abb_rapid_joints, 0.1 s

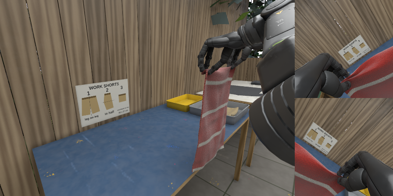R joints 120 30 -58 96 55 -99 53, 555 -129 453, 45 1 -89, 89 0 45, 1, tips 15 35 125, 25 49 125, 3 52 126, -13 47 122, -27 49 109. L joints 130 31 -73 95 63 -91 59, 555 108 452, 46 0 -89, -89 0 -46, 4, tips 15 -29 124, 22 -49 125, 3 -48 126, -13 -47 122, -28 -49 109. Torso joints 197. Base. Camera 315 612 491, 71 -65 -26, -68 -73 -3
T_ROB_R: MoveAbsJ [119.9,30.3,-58.5,95.9,55.0,-98.7,52.7], vmax, fine, tool0;
T_ROB_R: g_MoveTo 0.7;
T_ROB_R: Set_thumb [15.0,34.8,125.1];
T_ROB_R: Set_index [24.8,49.3,125.4];
T_ROB_R: Set_middle [3.2,51.6,126.4];
T_ROB_R: Set_ring [-12.6,46.6,122.1];
T_ROB_R: Set_little [-27.1,49.1,109.1];
T_ROB_L: MoveAbsJ [129.7,31.0,-72.6,95.0,62.5,-91.4,59.2], vmax, fine, tool0;
T_ROB_L: g_MoveTo 4.3;
T_ROB_L: Set_thumb [15.4,-29.5,124.0];
T_ROB_L: Set_index [21.7,-49.5,125.4];
T_ROB_L: Set_middle [2.9,-48.1,126.2];
T_ROB_L: Set_ring [-12.7,-46.7,121.7];
T_ROB_L: Set_little [-27.8,-48.5,109.2];
Set_torso [197.2];
Set_base [0.0,0.0,0.0];

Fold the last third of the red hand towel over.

T_ROB_R: g_MoveTo 0.0;
T_ROB_R: Set_thumb [17.8,64.0,113.0];
T_ROB_R: Set_index [18.8,34.0,118.0];
T_ROB_R: Set_middle [4.6,41.4,121.1];
T_ROB_R: Set_ring [-12.6,46.5,122.0];
T_ROB_R: Set_little [-27.0,49.1,109.1];
T_ROB_L: g_MoveTo 0.5;
T_ROB_L: Set_thumb [17.5,-53.4,115.9];
T_ROB_L: Set_index [19.5,-34.4,118.4];
T_ROB_L: Set_middle [4.6,-39.8,121.4];
T_ROB_L: Set_ring [-12.7,-46.6,121.7];
T_ROB_L: Set_little [-27.7,-48.5,109.2];
Set_base [0.2,0.2,0.0];
